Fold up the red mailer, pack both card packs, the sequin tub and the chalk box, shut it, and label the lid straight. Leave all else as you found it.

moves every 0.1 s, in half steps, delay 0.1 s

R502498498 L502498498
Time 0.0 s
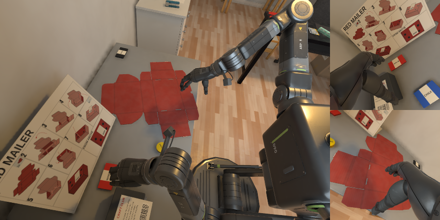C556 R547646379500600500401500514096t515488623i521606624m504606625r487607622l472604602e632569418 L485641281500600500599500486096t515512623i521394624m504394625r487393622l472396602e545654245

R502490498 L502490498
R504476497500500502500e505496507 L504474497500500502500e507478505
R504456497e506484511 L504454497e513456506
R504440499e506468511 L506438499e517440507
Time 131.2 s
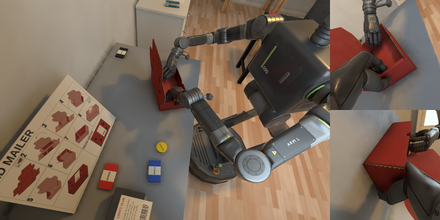C556 R509678432431571486521501402023t515528624i521566626m504566625r487567622l472569609e605639491 L527669377488599504522507403005t515464624i521444625m504444625r487444621l472444609e575621284

Rt500501500i500498500m500499500r500498500l500499500
R498512502497496507500t500505500i500494500m500495500r500494500l500495500 L498502498
R498504502497494505500l500495500
R499498504496494503500t500504500i500494500m500495500r500494500l500495500 L498500498
R496494503494494503500t500504500i500494500m500495500r500494500l500495500 L497498496
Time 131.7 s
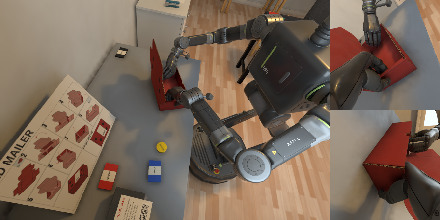C556 R509678432431571486522501402015t515531624i521561626m504562625r487562622l472565609e605639492 L527669377488599504522507403005t515464624i521444625m504444625r487444621l472444609e575621284

R491494495t500504500i500494500m500495500r500494500l500495500 L490498488
R482496481496498503500t499505500i500493500m500495500r500494499l500494500 L477498475500500500500
R472498468498502500500t499499500i500498499m500495500r501498499l500494500 L463498462500502500500
R465498459498504500500t500504499i500496499m500499500r501498499l500493500 L453498451500504500500
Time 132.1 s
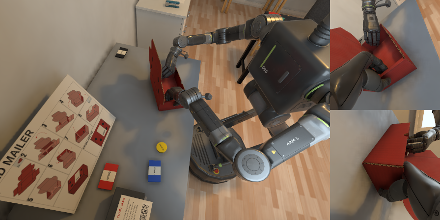C556 R508677431431571483523499403007t515534625i521556627m504556626r487556622l472558609e604640491 L525669376488599504521507402005t515464624i521444625m504444625r487443622l472444609e575621284

R460498454498504502500t501510497i499495498m500499499 L446500446500504500500
R455498453498506502500t501515495i499492497m500498498l501498499 L441498443502506500500
R451498450500506500500t501517494i499491496m500497498l501497499 L437500440500506500500
R450498448500506500500 L434498438500506500500
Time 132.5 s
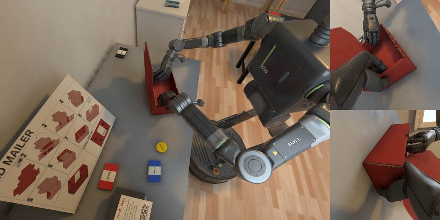C556 R500677423430570485520499402005t515534625i521554626m504555625r488555622l472554610e596643485 L516669367489599505517507402005t515464624i521444625m504444625r487443622l472444609e575620283

R450498444498506502500r500498499l501498499 L434500436500506500500
R450498444498508502500i500492497l502498499 L434498434500506500500
R450498446498508500500 L434498436500504500500
R452498447498506500500 L434498438500504500500
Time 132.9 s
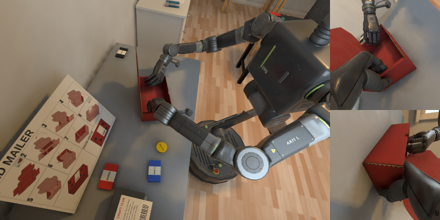C556 R490677413430570489515499401005t515534624i521554626m504555625r487555622l472554609e586647475 L503669356489599506512507401005t515464624i521444625m504444625r487443622l472444609e572619287

R455498451498506500500 L439498444500504502500
R460498454498506502500 L446498446498504502500
R465498459 L451498452498504502500
R470498467498504502500 L458498459500504500500
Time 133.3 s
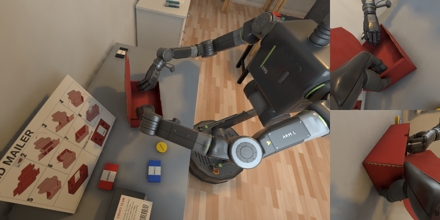C556 R481677403430571492511499401005t515535624i522554626m504555625r487555622l472554610e578648466 L491669346489599506509507401005t515464624i521444625m504444625r487443622l472443609e568616295

R480498477r500499500l500499499 L473498470
hold
L499498492m500506498l499502500
hold
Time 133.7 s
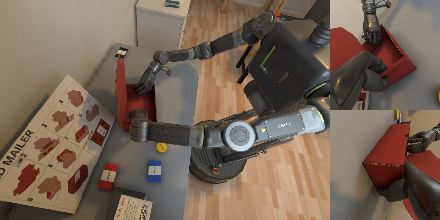C556 R476677398429570493509499400005t516535624i522554626m504555625r487555622l472554609e574648460 L485669341490599507506507400005t515464624i521444625m504444625r487443622l472443609e563611305

hold
Rt501510497i499495498m500498499l500499500 Lt501492497i499504498m500504498
Rt500502500i500499500m500499500r500499500l500499500 Lt500498500i500501500m500501500r500501500l500501500
R502498502t500499500i500501500m500501500r500501500l500501500 Lt500501500i500499500m500499500r500499500l500499500
Rt500499500i500501500m500502500r500502500l500502500 Lt500501500i500499500m500498500r500498500l500498500
Rt500499500i500502500m500503500r500503500 Lt500502500i500498500m500498500r500498500l500498500
R502498502500500500500t500498500i500503500m500503500r500503500l500503500 Lt500503500i500498500m500498500r500497500l500498500
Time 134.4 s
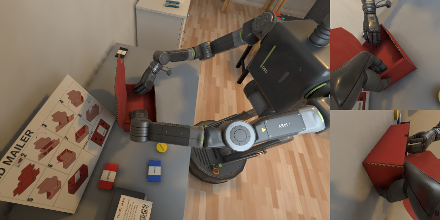C556 R476677398429570493509499400008t516532625i522556626m504556625r487556622l472556609e574648460 L485669341489599506506507400008t515465624i521442625m504442626r487442622l472442610e563611305

Rt500494499i500509499m500507500r500508500l501507500 Lt500507500i500493500m500492500r500492500l500491500
Rt500492499i500510499m500509500r500508499l499511500 Li500491500m501491499r500492500l500489499
Rt500496500m500507500r500508500l499510500 Li500494500
Rr500504500l500506500 Lt500502500i500498500m500498499l500497499
